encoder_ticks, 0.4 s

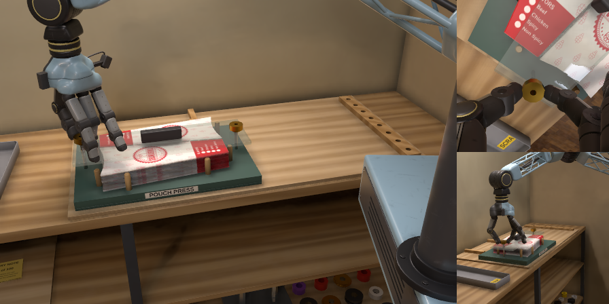R joints -40 65 47 64 -45 68 -146, 471 758 117, -1 1 -100, -63 -77 0, 25, tips 0 -25 176, 30 103 173, 0 23 178, -30 94 176. Torso joints 568. Camera -432 396 582, 87 4 -49, 4 -100 -1
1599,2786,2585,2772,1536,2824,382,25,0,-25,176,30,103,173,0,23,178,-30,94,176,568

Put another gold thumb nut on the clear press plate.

1598,2792,2581,2774,1533,2817,383,10,0,-16,173,30,109,169,0,9,173,-30,94,176,568
